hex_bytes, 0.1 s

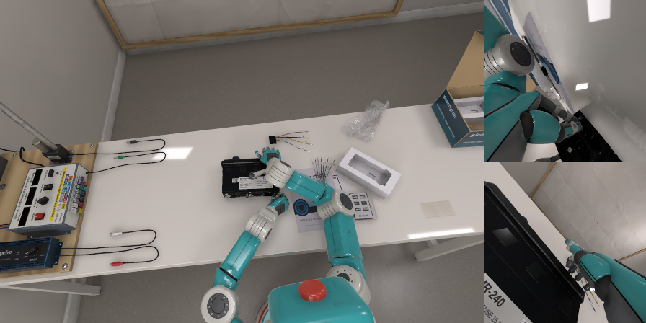R 23 761 415, -11 98 16, -5 -17 98, 0, tips 42 63 53, 15 53 69, 4 55 73, -9 52 70, -21 45 60. L 51 789 310, -14 54 83, -99 -9 -11, 0, tips 11 -22 83, 12 -29 81, 4 -29 45, -6 -27 40, -14 -27 36. Camera 808, -6 87 49, 100 7 0

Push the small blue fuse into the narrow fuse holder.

800800800800800800FFF800800800800800800800800800800800800800800800800800800800800800CD280284D7F57F675E7FF80080081880180180C7FE80080E
